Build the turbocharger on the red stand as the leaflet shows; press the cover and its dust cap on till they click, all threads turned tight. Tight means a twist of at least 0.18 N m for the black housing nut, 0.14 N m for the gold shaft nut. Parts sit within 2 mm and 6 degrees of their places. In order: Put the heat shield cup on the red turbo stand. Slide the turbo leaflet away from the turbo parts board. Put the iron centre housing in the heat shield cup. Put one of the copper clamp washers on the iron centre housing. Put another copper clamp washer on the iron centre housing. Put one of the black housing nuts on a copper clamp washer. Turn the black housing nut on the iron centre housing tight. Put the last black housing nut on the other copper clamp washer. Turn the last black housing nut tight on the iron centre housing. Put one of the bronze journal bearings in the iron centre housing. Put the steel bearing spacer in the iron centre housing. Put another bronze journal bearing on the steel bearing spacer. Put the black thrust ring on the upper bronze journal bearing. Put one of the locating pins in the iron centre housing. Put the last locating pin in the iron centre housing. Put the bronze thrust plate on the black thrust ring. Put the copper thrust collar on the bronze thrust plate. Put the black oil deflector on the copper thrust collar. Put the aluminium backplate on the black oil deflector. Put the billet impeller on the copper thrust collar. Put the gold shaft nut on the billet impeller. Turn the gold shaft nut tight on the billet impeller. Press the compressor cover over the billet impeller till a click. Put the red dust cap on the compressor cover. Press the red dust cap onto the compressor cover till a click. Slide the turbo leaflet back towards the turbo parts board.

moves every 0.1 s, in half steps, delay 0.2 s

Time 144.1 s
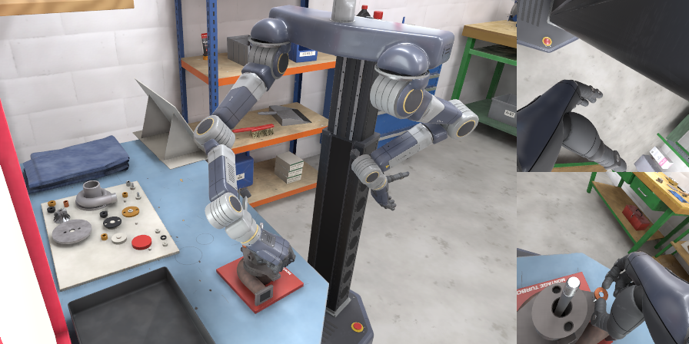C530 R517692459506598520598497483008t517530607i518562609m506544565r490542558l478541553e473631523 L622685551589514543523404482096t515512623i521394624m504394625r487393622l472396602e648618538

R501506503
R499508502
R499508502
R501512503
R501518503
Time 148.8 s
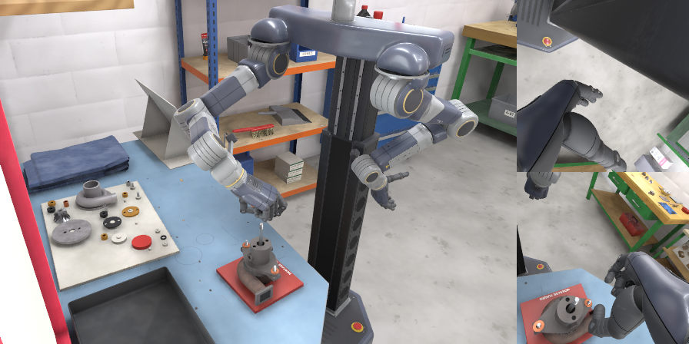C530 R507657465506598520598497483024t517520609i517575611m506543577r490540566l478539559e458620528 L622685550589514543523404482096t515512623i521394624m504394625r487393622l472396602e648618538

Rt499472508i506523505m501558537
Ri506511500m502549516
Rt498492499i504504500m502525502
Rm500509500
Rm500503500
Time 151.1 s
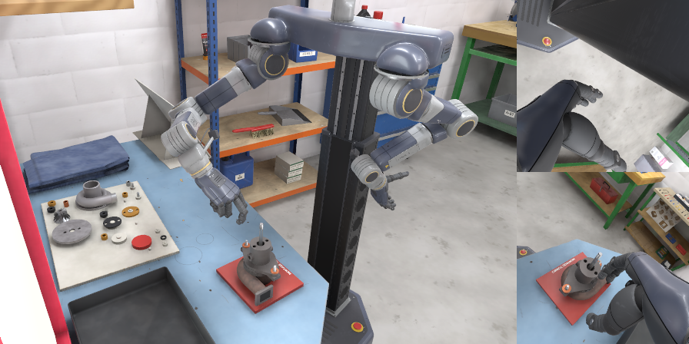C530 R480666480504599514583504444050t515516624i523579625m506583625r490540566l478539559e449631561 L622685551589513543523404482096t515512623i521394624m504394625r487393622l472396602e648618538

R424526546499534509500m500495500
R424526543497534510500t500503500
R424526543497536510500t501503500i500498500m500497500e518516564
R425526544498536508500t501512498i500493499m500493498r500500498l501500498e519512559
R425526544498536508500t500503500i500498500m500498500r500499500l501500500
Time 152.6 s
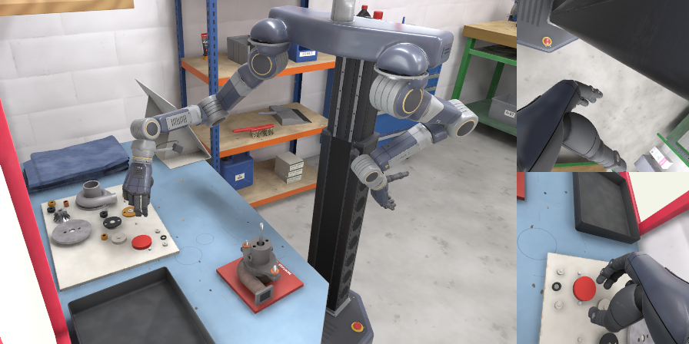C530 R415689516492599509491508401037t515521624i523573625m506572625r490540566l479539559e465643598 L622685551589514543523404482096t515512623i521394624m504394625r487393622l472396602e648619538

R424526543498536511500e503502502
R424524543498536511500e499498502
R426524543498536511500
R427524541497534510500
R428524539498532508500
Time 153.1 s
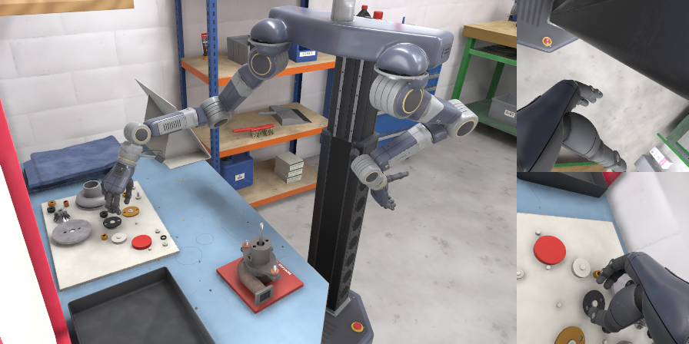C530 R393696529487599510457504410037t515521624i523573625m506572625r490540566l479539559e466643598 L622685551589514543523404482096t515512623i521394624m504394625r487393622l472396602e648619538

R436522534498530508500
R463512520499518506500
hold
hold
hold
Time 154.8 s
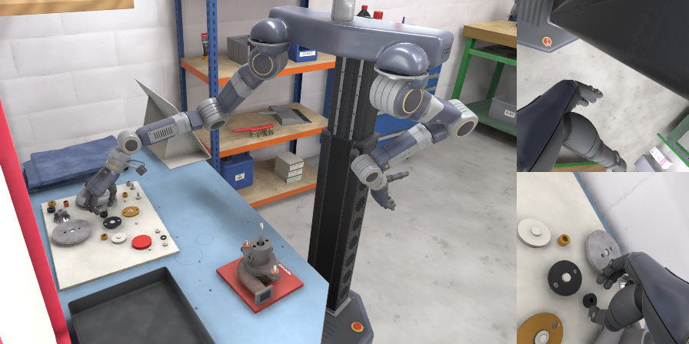C530 R377707537485598512437500423030t515526624i523571625m506570625r490540565l479539559e464644593 L622685551589514543523404482096t515512623i521394624m504394625r487393622l472396602e648619538

R501516503
R501510503m500503501
R501506503
hold
hold
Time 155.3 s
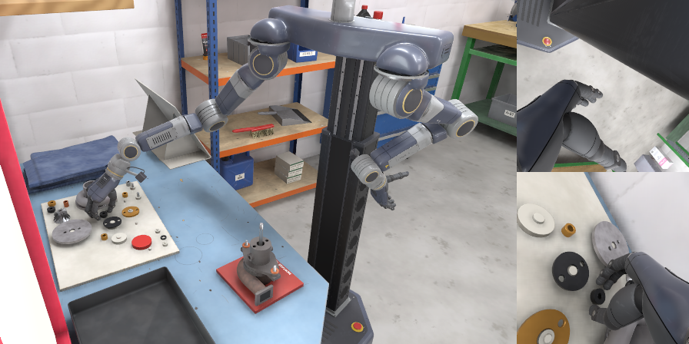C530 R376712538485598513436501423033t515523624i523571625m506571625r490540566l479539560e463644592 L622685551589514543523404482096t515512623i521394624m504394625r487393622l472396602e648619538

Rt500505500i500497500m500495500
Rt500506500i500496500
Rt500506500i500496500m500494500
Rt500505500i500496500m500494500
Rt500505500i500496500m500494500
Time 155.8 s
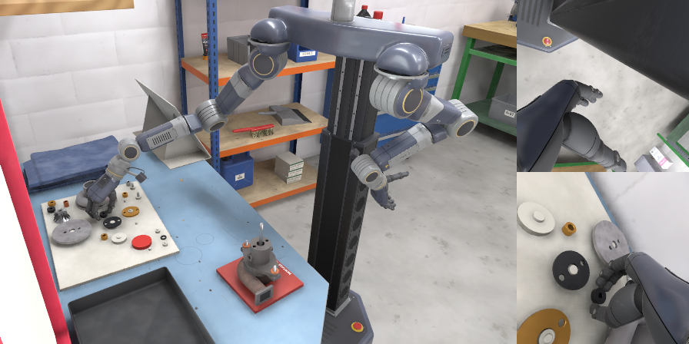C530 R376712539485598513436500423025t515528625i523568625m506566626r490540566l479539560e463644592 L622685551589513543523404482096t515512623i521394624m504394625r487393622l472396602e648619538

Ri500495500m500494500
Rt500499499i500495500m500500499
Rt500504499i500499500m500497499
Rt500511497i500498499m500495498r500500499l500500499
Rt501516496i499496498m500493497r500500497l501500497
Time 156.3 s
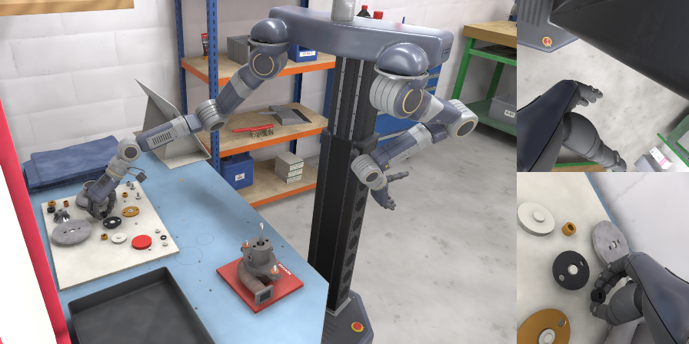C530 R376712539485598513436500423020t515528625i524564626m506563626r490540566l479539560e463644592 L622685551589514543523404482096t515512623i521394624m504394625r487393622l472396602e648619538

R501498498m500493497
R501486498r500500497e495494509
R503468499r500500497l501500497e496492514
R502440501e499490518
R503418499t501513496r500500497e497486521
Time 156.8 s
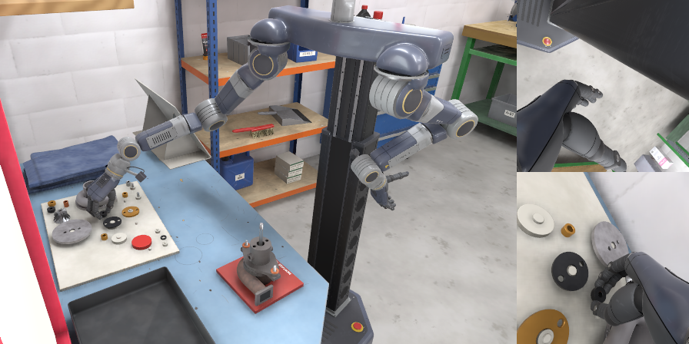C530 R376709538485598513436501423018t515531624i523565625m507562626r490540562l479539556e463643594 L621685551589513543523404482096t515512623i521394624m504394625r487393622l472396602e648619538

R501404498r500500497l500500498e491482523
R501398498e485478521
R503396499t501514496i499493498m499492497r499501497l500501498e482474519
R502396501e478468517
R500398500l500501499e476464514
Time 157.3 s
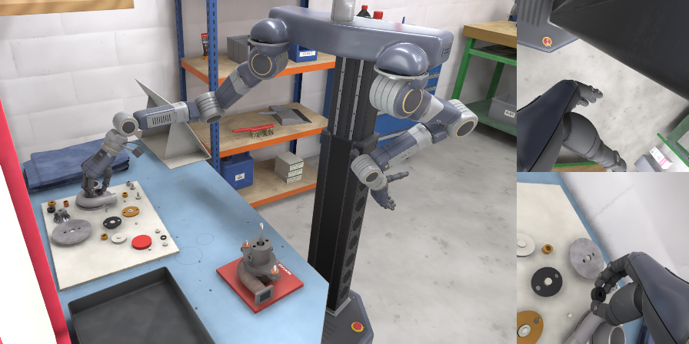C530 R376683538484598513436500423017t516531624i523565625m506562626r491540558l479539553e460638600 L622685551589514543523404482096t515512623i521394624m504394625r487393622l472396602e648619538

R501402498r500501499l500501499e475464511
R503416499
R503436499
R503464499r500501499l500501499
hold
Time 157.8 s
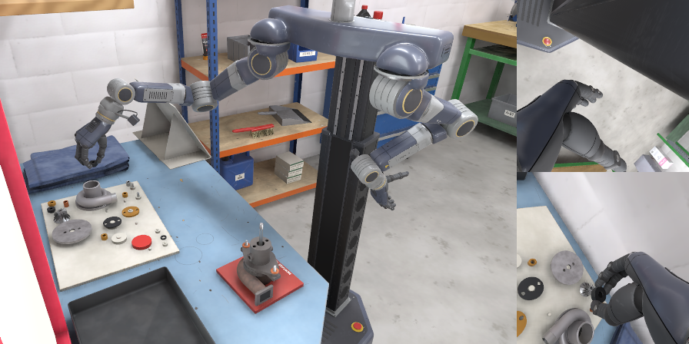C530 R376659538485598513436500423017t516531624i523565625m506562626r490541557l479541551e455629602 L622685551589513543523404482096t515512623i521394624m504394625r487393622l472396602e648619538

hold
hold
R503494499 L503496499
R503482499e499480502 L503484499e500482500
R503464499e499462502 L503466499e500466500
R503452499e500456500 L502456501e500456500
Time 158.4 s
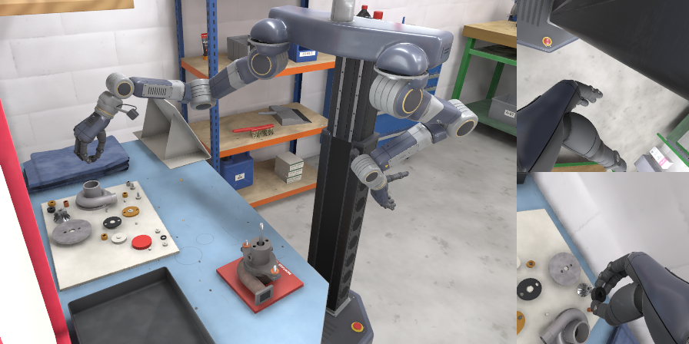C530 R376657538485598513436501423017t516531624i523565625m506562626r490542556l478542551e454627602 L621685551589514543523404482096t515512623i521394624m504394625r487393622l472396602e649617538

R503450499e498456499 L502452501e502454501
R503450499e498456499 L503454499e502456501
R502460501e500460500 L503462499e500462500
R503476499e503470499 L503478499e498472499
R503492499
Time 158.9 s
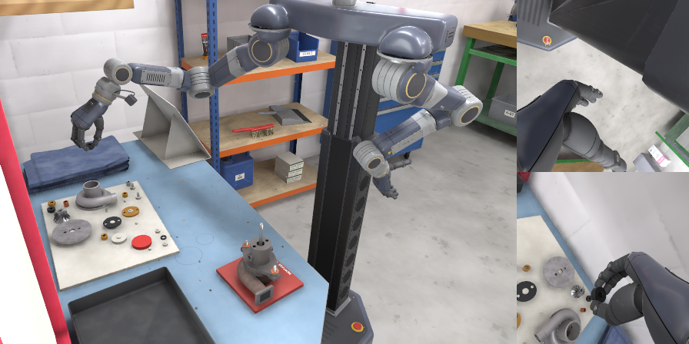C530 R376645538485598513436500423017t516531624i523565625m506562626r490542556l478542551e454615603 L622672551589514543523404482096t515512623i521394624m504394625r487393622l472396602e649605538

hold
Rt500514496r499501500
hold
hold
R508496467500496500500
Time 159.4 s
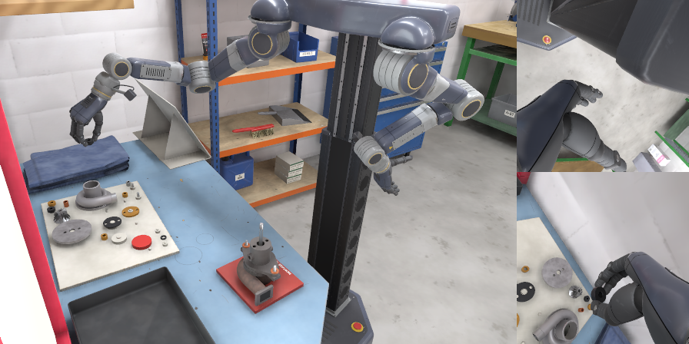C530 R376643538485598513436501423017t515531624i523565625m506562626r490543556l478542551e454613602 L621670551589513543523404482096t515512623i521394624m504394625r487393622l472396602e648603538

R514496432500490500500
R525498410500486500500
R538498404500486500500
R558498413499486502500e490502469
R575498423499484502500e499506481
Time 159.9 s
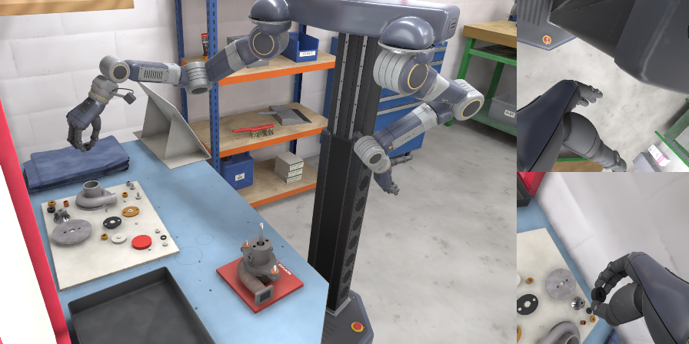C530 R380643523484598512442501418017t515531624i523565625m506562626r489543556l478542551e450613594 L621670551589513543523404482096t515512623i521394624m504394625r487393622l472396602e648603538

R588498436500484500500e504512486
R594498446500486500500e507518488
R596498447500486500500e508518486
R594498446500486500500e505514480
R594498446500486500500e502512476
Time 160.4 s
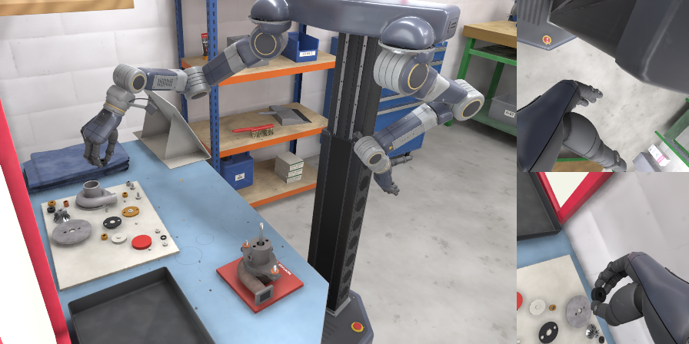C530 R401643504482598509454500411017t515531624i523565625m506562626r489543556l478542551e451616590 L622670551589514543523404482096t515512623i521394624m504394625r487393622l472396602e648603538

R596498447498486499500e502510473
R596498447498486499500e499508469
R594500446500486500500 L502500501
R593500448501486498500
R595498449501486498500
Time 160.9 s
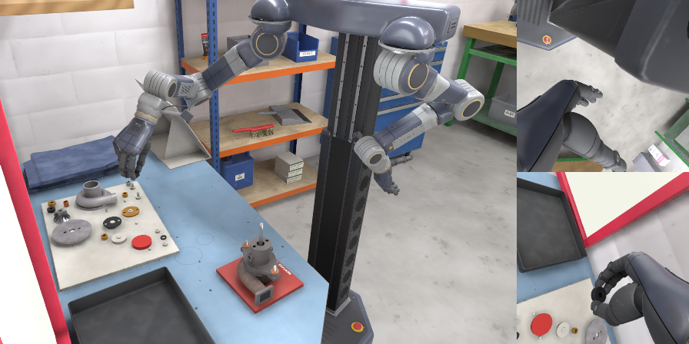C530 R427643488481598506467500406017t515531624i523565625m506562626r489543556l478542551e451619581 L622670551589514543523404482096t515512623i521394624m504394625r487393622l472396602e648604538

R596498447500486500500e497498450
R594498446500484500500e497494445
R593498448500484500500e500496440
R595500449498486499500e503496435
R593498448498486499500e507494432
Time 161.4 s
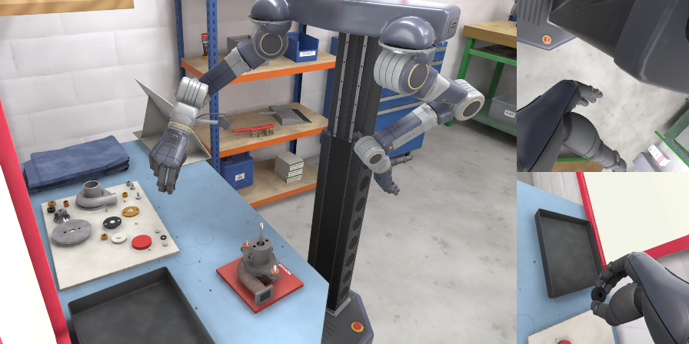C530 R453643473480598505481501402017t515531624i523565625m506562626r489543556l478542551e451619566 L622670551589513543523404482096t515512623i521394624m504394625r487393622l472396602e648603538

R593500448500486500500e512492428
R595502449500486500500e516492428
R594508453498486499500e522494434
R592524461498484499500
R588544473500484500500
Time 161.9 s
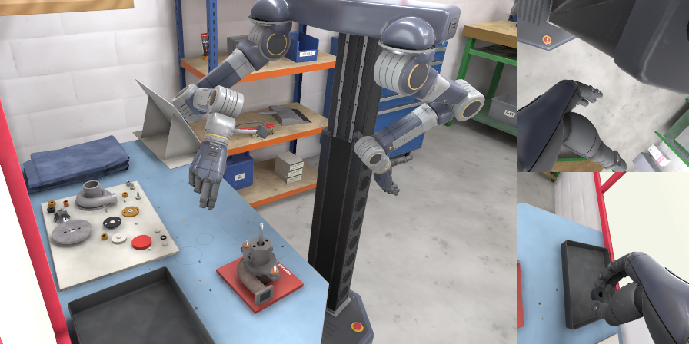C530 R479644458480598502494501400017t515531624i523565625m506562626r489543556l478542551e455617547 L622670551589514543523404482096t515512623i521394624m504394625r487393622l472396602e648603538

R576564489498484499500
R566578502497484501500e527532504
R558586511497486501500e526532511
R556590514500486500500
R556590514500486500500
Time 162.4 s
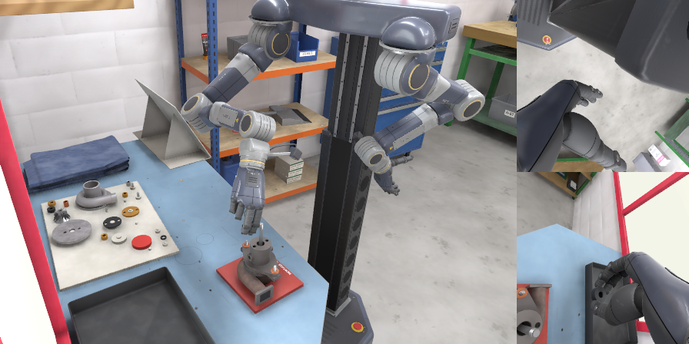C530 R501660453480598498509500400017t515531624i523565625m506562626r489543556l478542551e463624543 L622670550589514543523404482096t515512623i521394624m504394625r487393622l472396602e648603538

R553586512498486499500
R544572512498488499500
R534556509500490500500e517512503
R520530505e506504497
R505508503
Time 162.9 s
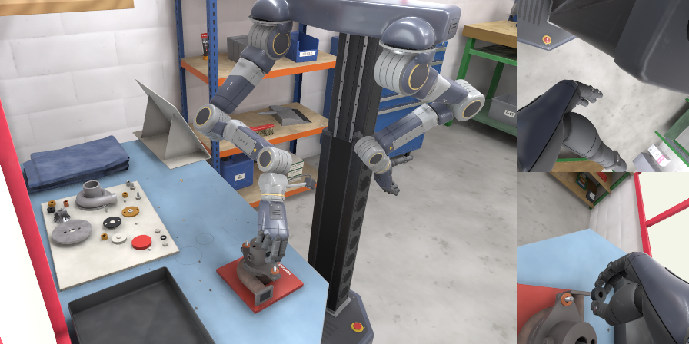C530 R515683456480598496522500402017t515531624i523565625m506562626r489543556l478542551e471631545 L622670551589514543523404482096t515512623i521394624m504394625r487393622l472396602e648603538

hold
hold
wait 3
R498498503
hold
hold
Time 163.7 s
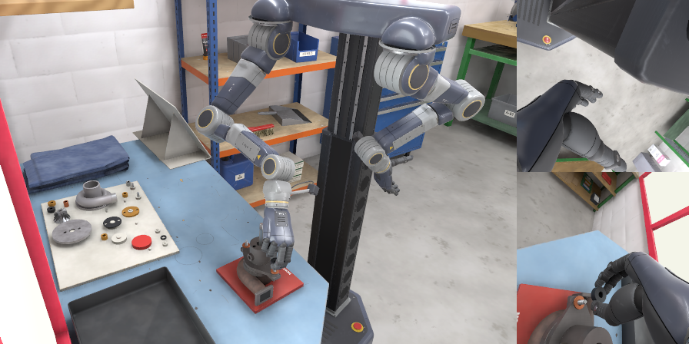C530 R516686456480598496523500403017t515531624i523565625m506562626r489543556l478542551e471631545 L622670551589514543523404482096t515512623i521394624m504394625r487393622l472396602e648603538

hold
R502504513500500496500
R501510522502500492500
R502512517
R500510507
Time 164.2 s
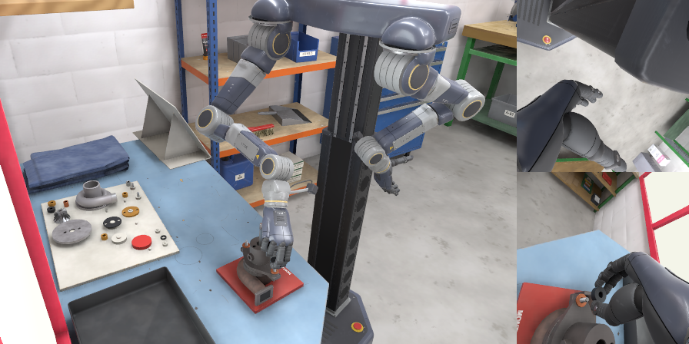C530 R516687459483599497523500403017t515531624i523565625m506562626r489543556l478542551e470632548 L622670550589514543523404482096t515512623i521394624m504394625r487393622l472396602e648603538

R501510503
R500508500
R500508500
R500508500
R501508503
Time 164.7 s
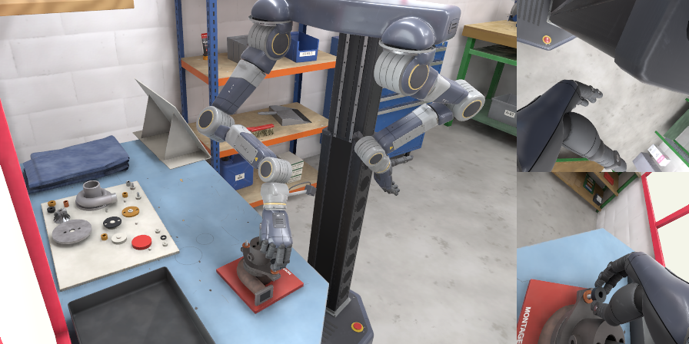C530 R516690460484599497523501403017t515531624i523565625m506562626r489543556l478542551e471633549 L622670550589514543523404482096t515512623i521394624m504394625r487393622l472396602e648603538

R501508503
R499506502t499514496i499493498
R500506500
hold
hold
